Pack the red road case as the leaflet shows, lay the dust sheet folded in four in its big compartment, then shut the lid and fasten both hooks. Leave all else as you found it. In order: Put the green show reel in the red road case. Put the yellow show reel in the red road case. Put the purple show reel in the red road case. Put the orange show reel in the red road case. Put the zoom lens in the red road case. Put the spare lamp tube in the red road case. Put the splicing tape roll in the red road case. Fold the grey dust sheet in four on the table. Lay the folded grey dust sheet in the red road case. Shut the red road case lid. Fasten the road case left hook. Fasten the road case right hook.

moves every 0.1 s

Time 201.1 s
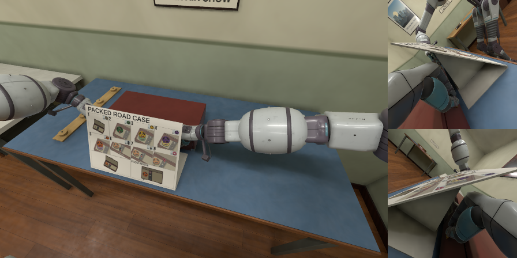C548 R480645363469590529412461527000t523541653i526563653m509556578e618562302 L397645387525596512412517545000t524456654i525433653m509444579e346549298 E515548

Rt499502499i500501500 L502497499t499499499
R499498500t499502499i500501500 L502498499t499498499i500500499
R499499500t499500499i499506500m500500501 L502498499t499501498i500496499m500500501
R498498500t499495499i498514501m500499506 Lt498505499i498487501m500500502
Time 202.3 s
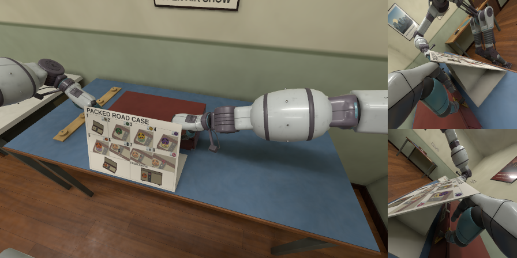C548 R485627362468590529411461525016t521533653i523583655m509555591e623546302 L391625391525596510417516553015t521467653i523418655m509446592e345546298 E515548

R506454513499495499500 L495462536500516500500e529492543
R502459509499495499500 L495467531500513500500e527495537
R499472502m500499501 L495478519499508501500e520496526
R499485500 L497488508
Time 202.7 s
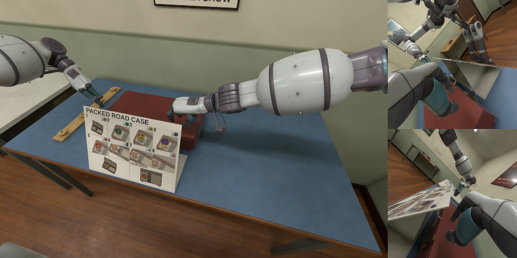C548 R486613364467590527410461520015t522533653i523583655m509554593e618519303 L390613401527596506426517565014t521466653i523418655m509446593e355543311 E515548

R500496499 L500497502500501501500
hold
hold
hold
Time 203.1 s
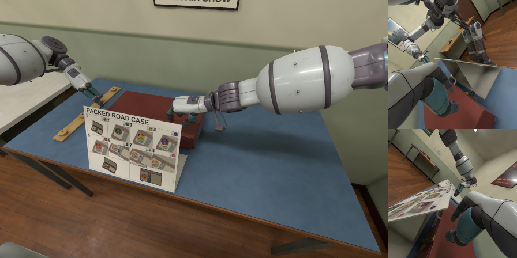C548 R486612365467591527410462520015t521533653i523583655m509554593e617518303 L390613401527596506426516566014t521466653i523418655m509446593e356543312 E515548

hold
hold
hold
hold
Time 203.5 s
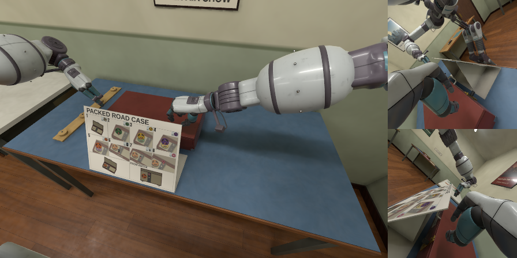C548 R486612365467591527410462520015t521533653i523583655m509554593e617518303 L390613401527596506426516566014t521466653i523418655m509446593e356543312 E515548

hold
hold
hold
hold
